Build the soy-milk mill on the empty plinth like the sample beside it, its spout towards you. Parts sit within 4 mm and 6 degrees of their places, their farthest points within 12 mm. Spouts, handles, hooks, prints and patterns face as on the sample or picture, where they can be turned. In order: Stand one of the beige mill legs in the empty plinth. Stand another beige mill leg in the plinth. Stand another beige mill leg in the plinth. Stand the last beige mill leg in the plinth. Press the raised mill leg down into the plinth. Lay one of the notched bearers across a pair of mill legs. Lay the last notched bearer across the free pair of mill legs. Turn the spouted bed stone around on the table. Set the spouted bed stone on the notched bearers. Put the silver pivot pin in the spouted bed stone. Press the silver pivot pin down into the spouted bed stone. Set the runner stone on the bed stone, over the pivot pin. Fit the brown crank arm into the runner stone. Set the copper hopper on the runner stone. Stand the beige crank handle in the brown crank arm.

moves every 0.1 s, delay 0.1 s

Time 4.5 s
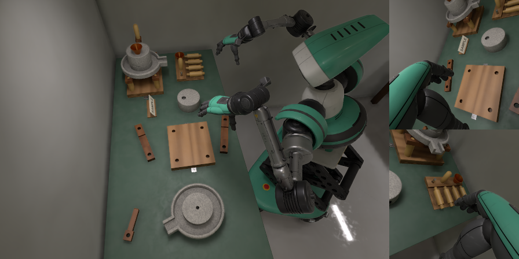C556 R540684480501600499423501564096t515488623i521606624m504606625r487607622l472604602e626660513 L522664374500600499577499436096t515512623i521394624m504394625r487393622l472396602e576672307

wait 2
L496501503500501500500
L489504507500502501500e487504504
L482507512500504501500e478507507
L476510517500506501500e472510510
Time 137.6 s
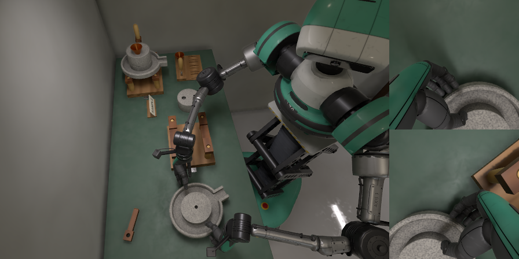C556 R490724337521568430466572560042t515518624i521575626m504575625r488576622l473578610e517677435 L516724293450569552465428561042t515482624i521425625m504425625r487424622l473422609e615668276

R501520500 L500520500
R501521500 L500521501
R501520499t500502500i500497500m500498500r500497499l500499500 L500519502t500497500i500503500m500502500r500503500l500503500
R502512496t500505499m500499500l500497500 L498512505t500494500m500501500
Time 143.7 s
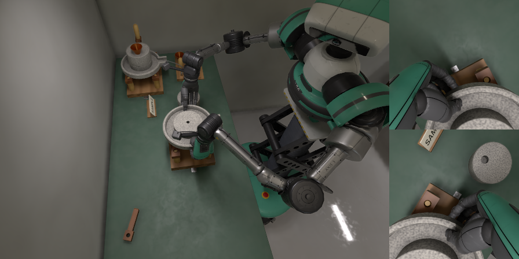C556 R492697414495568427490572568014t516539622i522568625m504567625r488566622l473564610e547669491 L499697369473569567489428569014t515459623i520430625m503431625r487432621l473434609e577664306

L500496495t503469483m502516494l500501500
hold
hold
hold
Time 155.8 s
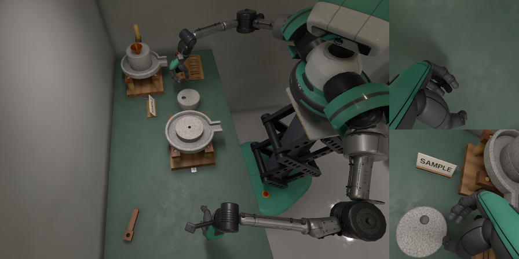C556 R486706467535593488408536515028t515526624i523568625m506568625r490540566l479539560e563658517 L509710302472569566491429570042t515481624i521425625m504425625r487425621l473422609e606658288

R498506524501482507500
R499506524501482506500
R498506524500482506500
R498507524500482506500
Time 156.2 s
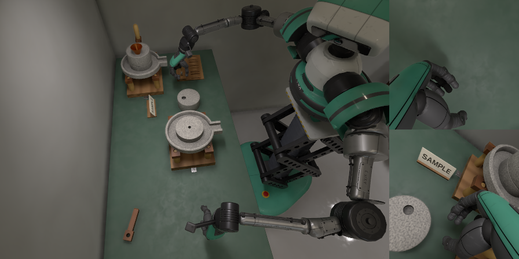C556 R485709477528596498404527491028t515526624i523568625m506568625r490540566l479539560e569657522 L509710302472569566491429570042t515481624i521425625m504425625r487425621l473422609e606658288

R499508523500482506500
R499508523499482506500
R499508523499483506500
R498507523498483506500
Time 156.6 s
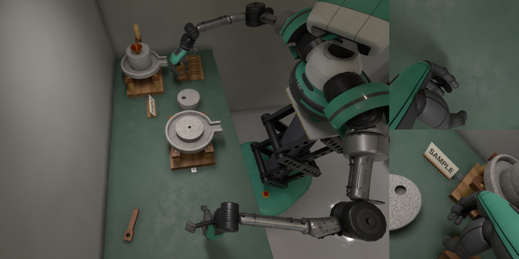C556 R484712487519598503408519466028t515526624i523568625m506568625r490540566l479539560e575655526 L509710302472569566491429570042t515481624i521425625m504425625r487425621l473422609e606658288

R498508523498483506500
R498509523498483505500
R499509522498484505500
R499510522497484505500
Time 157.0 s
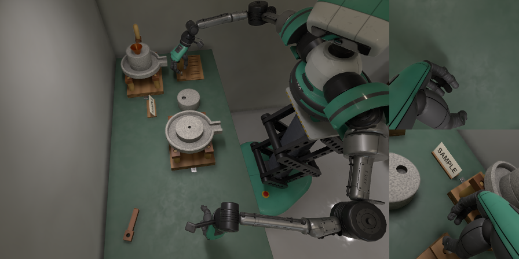C556 R483716496510599504417511445028t515526624i523568625m506568625r490540566l479539560e578655528 L509710302472569566491429570042t515481624i521425625m504425625r487425621l473422609e606658288

R499511521497484505500
R499513520497485505500
R499513516498488504500
R499514511499491502500
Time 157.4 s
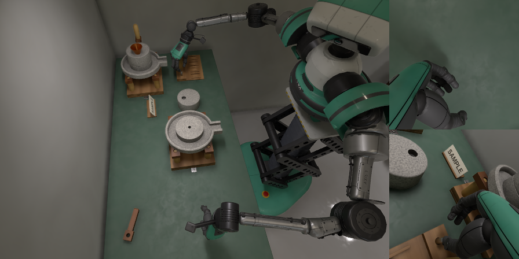C556 R482721506502600501432502426028t515526624i523568625m506568625r490540566l479539560e577659526 L509710302472569566491429570042t515481624i521425625m504425625r487425621l473422609e606658288

R499510506499495501500
hold
hold
hold
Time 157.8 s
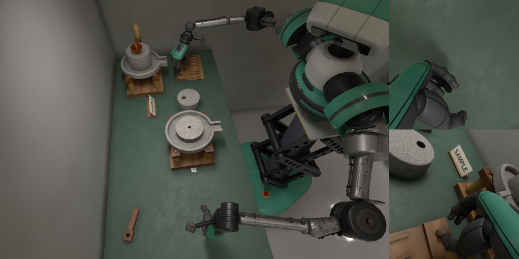C556 R482724508500600499437500422028t515526624i523568625m506568625r490540566l479539560e576660525 L509710302472569566491429570042t515481624i521425625m504425625r487425621l473422609e606658288

R500504500
R500509500
R500514500
R500516501501500500500
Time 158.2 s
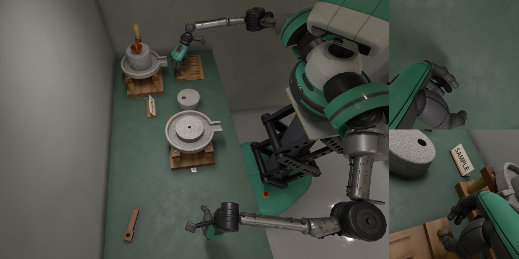C556 R482727508501600499437500422028t515526624i523568625m506568625r490540566l479539560e575661525 L509710302472569566491429570042t515481624i521425625m504425625r487425621l473422609e606658288

R501515500e498502498
R501511500
R500505501500500501500
hold
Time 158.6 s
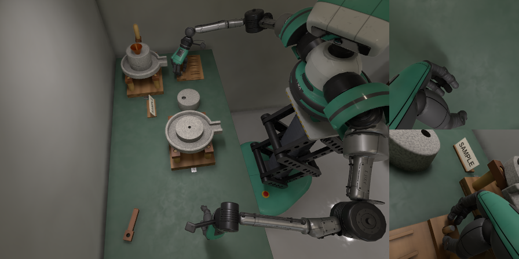C556 R482732508501600500437501422028t515526624i523568625m506568625r490540566l479539560e574662524 L509710302472569566491429570042t515481624i521425625m504425625r487425621l473422609e606658288

hold
Rt500503500i500498500m500498500
Rt500505500i500496500m500495500
hold
Rt500504500i500496500m500495500
Rt500503500i500496500m500495500
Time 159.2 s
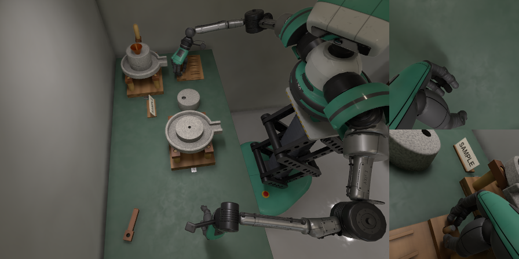C556 R482732508500600500437500422020t515530624i523565625m506564625r490540566l479539560e575663524 L509710302472569566491429570042t515481624i521425625m504425625r487425621l473422609e606658288

Rt500503500i500496500m500495500
Rt500504500i500496500m500495500
Ri500496500m500495500
Rt500504500i500496500m500495500
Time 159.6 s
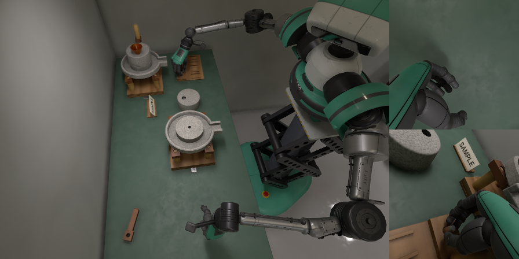C556 R482732508500600500437500422010t516534624i523560625m506557625r490540566l479539560e575663524 L509710302472569566491429570042t515481624i521425625m504425625r487425621l473422609e606658288

Rt499504500i500496500m500495500
Rt499499500i500496500m500500499
Rm500501499
Rt500506498i500499499m500497498l500500499
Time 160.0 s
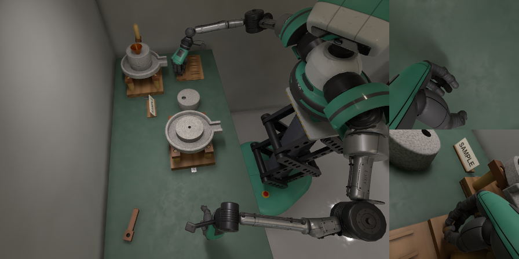C556 R482732508500600500437500422006t515535625i524556626m506555626r490540566l479539560e575663524 L509710302472569566491429570042t515481624i521425625m504425625r487425621l473422609e606658288

Rt501513496i499498498m500494498r500500497l500500497
Ri499498499l501500497
Rt501510497i499497499r500500497
Rt501508498i499496499r500500497l501501498
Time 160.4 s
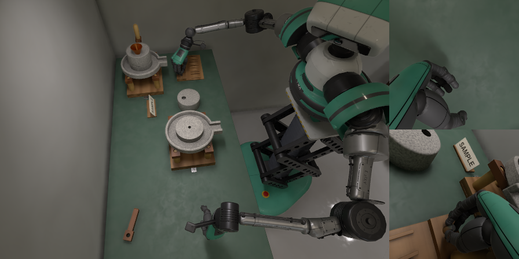C556 R482732508500600500437500422004t515537624i523556625m507555625r490540564l479539557e575663524 L509710302472569566491429570042t515481624i521425625m504425625r487425621l473422609e606658288

Rm499494498l500500498
Rr500500497l500500498
R500499500r500500497l500500498
R500493500
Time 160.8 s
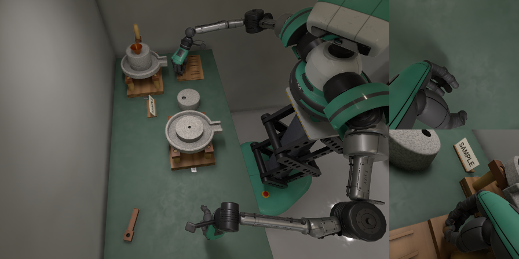C556 R482732508500600500437500422004t516536624i523556625m506553625r490540561l479540555e575663524 L509710302472569566491429570042t515481624i521425625m504425625r487425621l473422609e606658288

R500486499t500509497m500496498r500501498l500501498
R501479493
R502475486
R503474477r499501498l500501498
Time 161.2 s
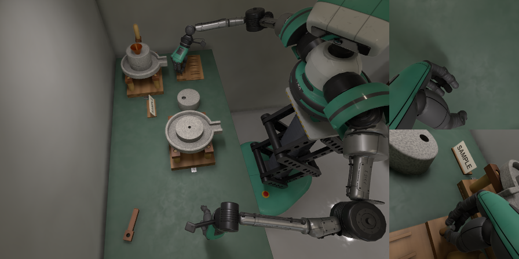C556 R482728507500600500437500422003t516537624i523557625m506553625r490541558l479541553e576661525 L509710303472569566491429570042t515481624i521425625m504425625r487425621l473422609e606658288

R504475468500499500500
R505477462
R505478459r500502499
R506479457500500501500
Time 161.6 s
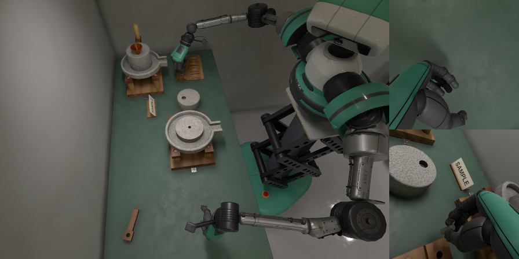C556 R483718495500600500438500422003t516537624i523557625m506553625r490541556l478542551e578657527 L509710302472569566491429570042t515481624i521425625m504425625r487425621l473422609e606658288

R506479456
R506479454
R506479452499499500500
R506479451e489499494
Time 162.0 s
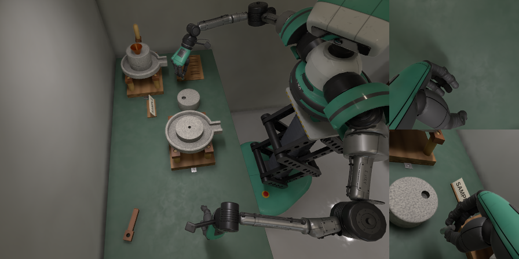C556 R486709477499600501438500422003t516537624i523557625m506553625r490543556l478542551e577656527 L509710302472569566491429570042t515481624i521425625m504425625r487425621l473422609e606658288

R506479451500499501500
R507479449
R507479447
R507480447
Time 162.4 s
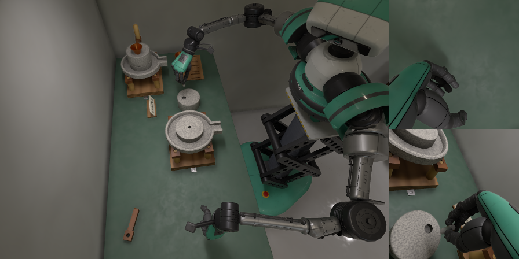C556 R488701457498600501439499421003t516537624i523557625m506553625r490543556l478542551e571657524 L509710302472569566491429570042t515481624i521425625m504425625r487425621l473422609e606658288

R507480447500499501500t499508498
R507481448
R507482449
R507484451e476500473
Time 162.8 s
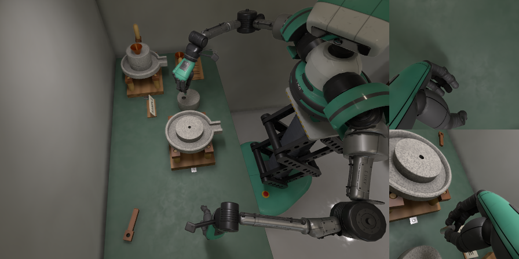C556 R491693435497600501439499420003t516537624i523557625m506553625r490543556l478542551e562659515 L509710302472569566491429570042t515481624i521425625m504425625r487425621l473422609e606658288

R506485452500499501500
R506486453
R506489454
R506492456t500509497i499495498m500495497
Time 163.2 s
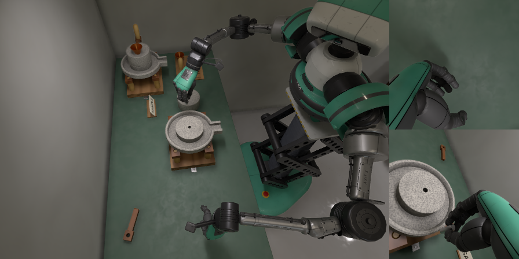C556 R493686415497600501440499420003t516537624i523557625m506553625r490543556l478542551e552659503 L509710302472569566491429570042t515481624i521425625m504425625r487425621l473422609e606658288

R506496457499500501500
R505503461
R504509466500499501500
R503513478t499510496
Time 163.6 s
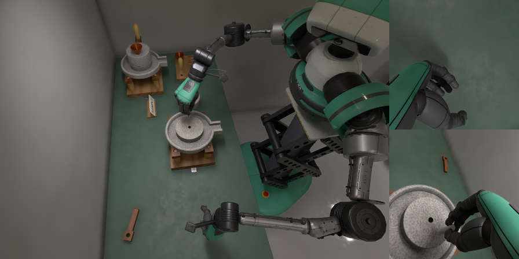C556 R495685398496600501440498420003t516537624i523556625m507553625r490543556l478542551e546660491 L509710302472569566491429570042t515481624i521425625m504425625r487425621l473422609e606658288

R502514489t500511496i499495498m499494497
R501510497
Ri499494498
hold
